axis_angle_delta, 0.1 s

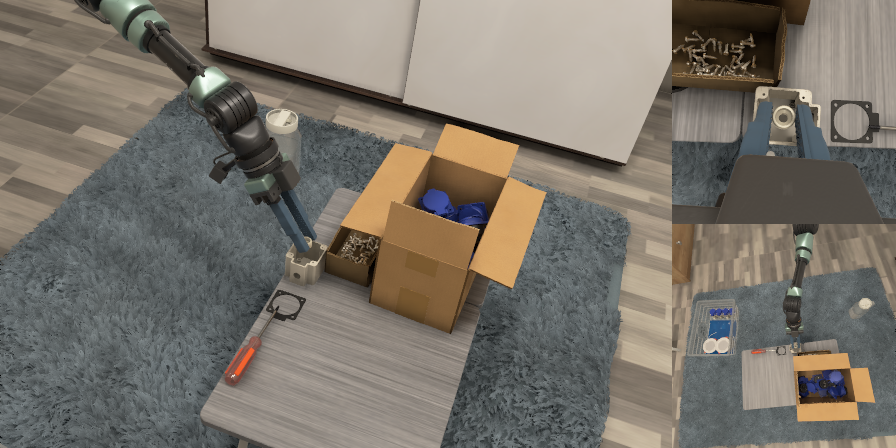R 568 -16 319, 55 -2 -84, -4 -100 0, 19. Camera 848 -829 1122, -21 72 -66, 93 35 9

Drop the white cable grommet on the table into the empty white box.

position: 0.3 0.0 -0.7; rotation: 0.03 0.04 1.00 0.4; gripper: 1.6
